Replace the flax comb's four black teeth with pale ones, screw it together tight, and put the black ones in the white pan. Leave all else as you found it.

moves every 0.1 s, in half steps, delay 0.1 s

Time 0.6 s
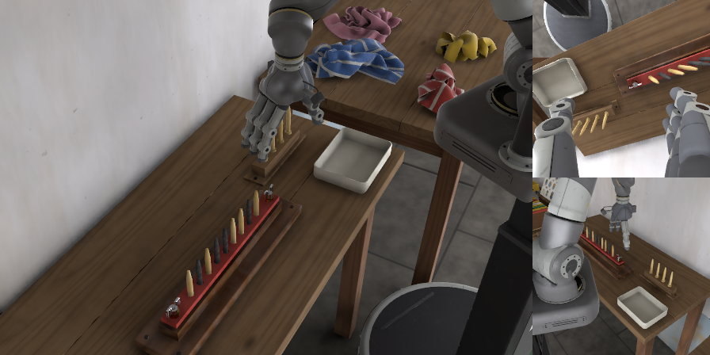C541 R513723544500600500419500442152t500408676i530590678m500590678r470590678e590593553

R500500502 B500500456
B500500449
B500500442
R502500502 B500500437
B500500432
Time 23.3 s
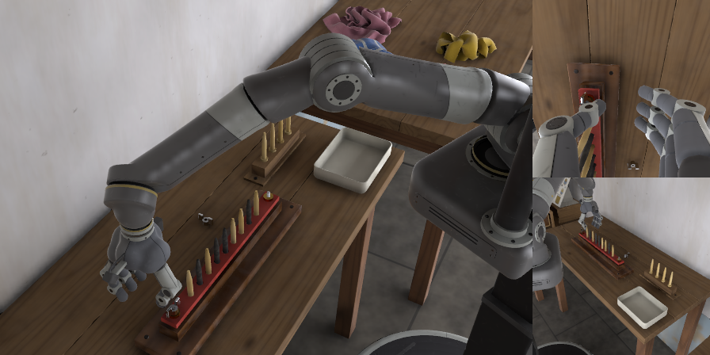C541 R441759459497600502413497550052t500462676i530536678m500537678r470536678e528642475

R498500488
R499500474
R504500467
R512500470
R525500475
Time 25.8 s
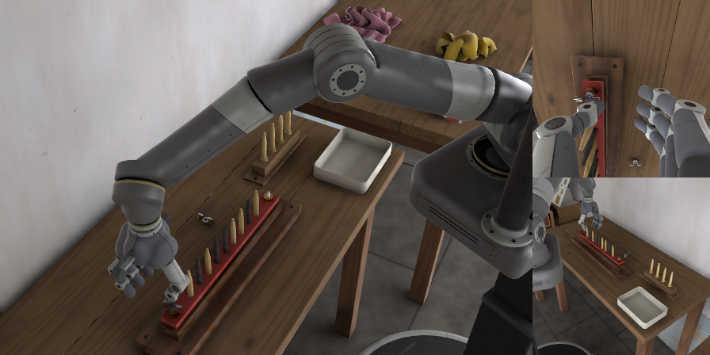C541 R443758460498600502413497550054t500459676i530536678m500537678r470536678e529639476

R515500442
R544498464
R554498495t500497501
R542500529t500496501
R521500552t500496501
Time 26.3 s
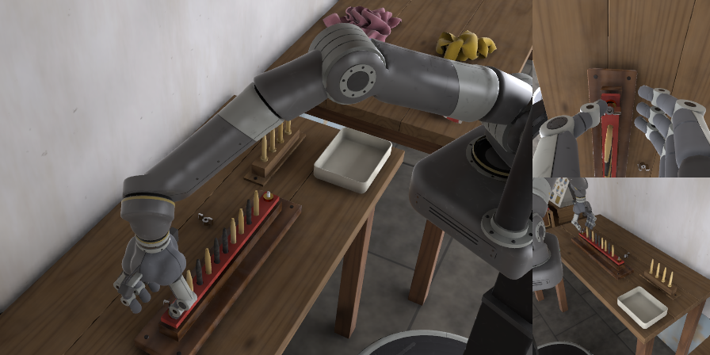C541 R450758452497600502413497550050t500464675i530536678m500537678r470536678e531636471

R487500554t500497500
R459498540t500499500
R447498509
R451500478t500503500
R471500449t500505500
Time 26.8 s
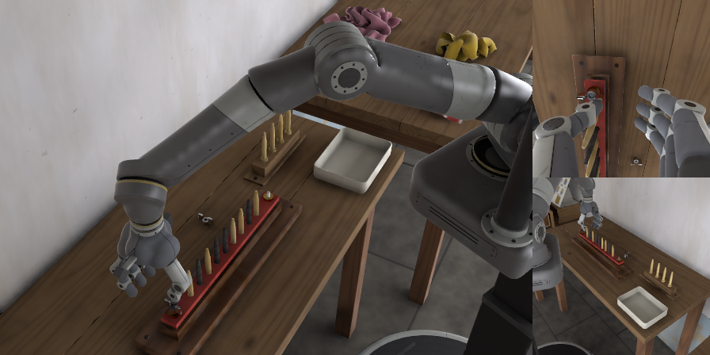C541 R445758462499600502413498549058t500455676i530536678m500537678r470536678e529638476

R494500426t500507499
R534502449t500502500
R556498483
R547496522t500497501
R526500547t500496501
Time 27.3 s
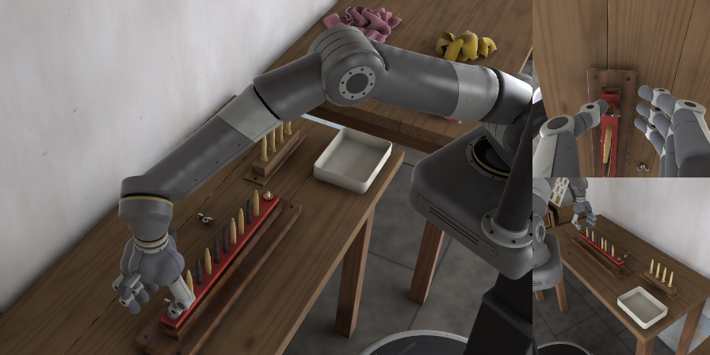C541 R449758451497600502413497550049t500464675i530536678m500537678r470536678e531636471

R495500555
R468498547
R450498519
R446500487
R464500458t500503499
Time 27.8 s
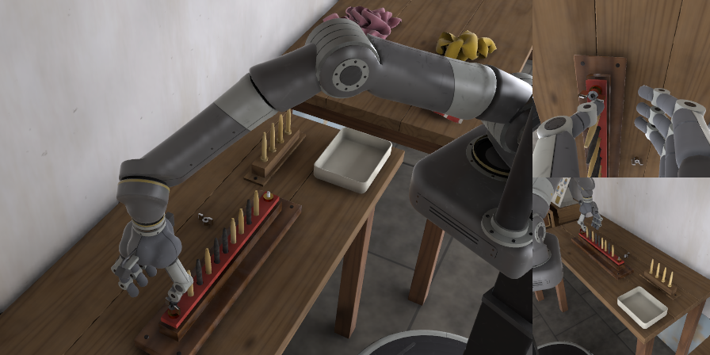C541 R445758461498600502413497550055t500458677i530536678m500537678r470536678e530636476

R490500437t500503499
R517500445
R532500466t500498500
R529498490
R522498501
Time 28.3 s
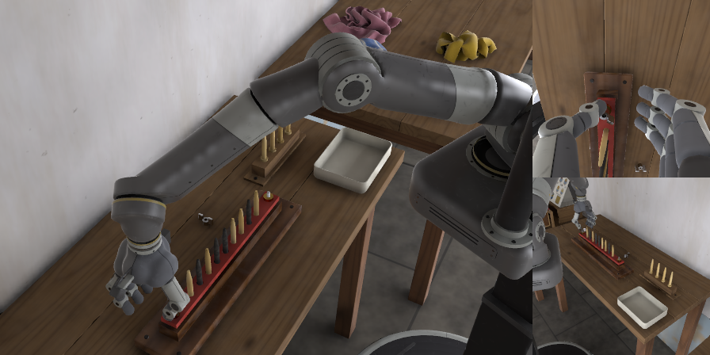C541 R446758450497600502413497550051t500462675i530536678m500537678r470536678e530639470

R516498502
R512498498
R515500494
R520500495
R522498501
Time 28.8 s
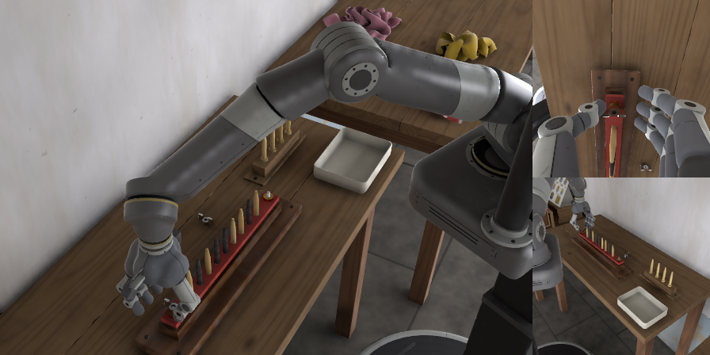C541 R451758449497600502414497550051t500462675i530536678m500537678r470536678e532635470

R521500507
R515500508
R507500509
hold
hold
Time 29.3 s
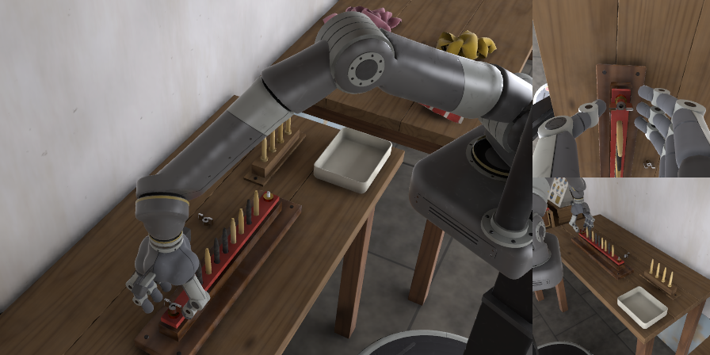C541 R455758451497600502413497550051t500462675i530536678m500537678r470536678e534631471

R502500500
hold
Rt500503500i500496500m500496500r500496500
R500500498t500504500i500495500m500491500r500495500
R500500498500498500500i500495500m500495500r500495500
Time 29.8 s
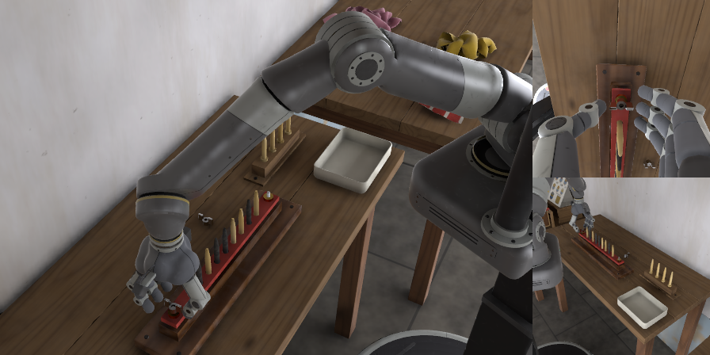C541 R455758451497600502413497550049t500463675i530535678m500535678r470535678e534631471

Rt500504500i500495500m500495500r500495500
Rt500504500i500495500m500501500r500495500
Rt500504500m500501500
Rt500504501
Rt500501500m500497500
